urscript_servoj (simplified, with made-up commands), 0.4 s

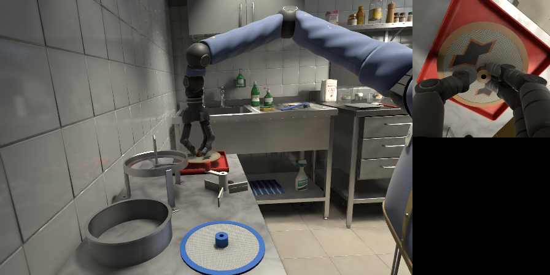R joints 129 38 -130 106 -69 24 -80, 757 -276 882, 0 -1 -100, -62 -79 0, 12, tips 0 -17 175, 15 17 177, -15 18 177. Torso joints 487. Camera 345 583 1147, 39 -89 -22, -92 -39 -5
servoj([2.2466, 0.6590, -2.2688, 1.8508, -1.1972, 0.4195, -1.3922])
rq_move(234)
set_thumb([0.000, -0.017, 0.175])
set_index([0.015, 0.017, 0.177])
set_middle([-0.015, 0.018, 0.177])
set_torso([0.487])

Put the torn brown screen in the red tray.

servoj([2.2141, 0.6636, -2.2705, 1.8592, -1.1787, 0.3854, -1.3821])
rq_move(255)
set_thumb([0.000, -0.006, 0.171])
set_index([0.015, 0.009, 0.174])
set_middle([-0.015, 0.008, 0.174])
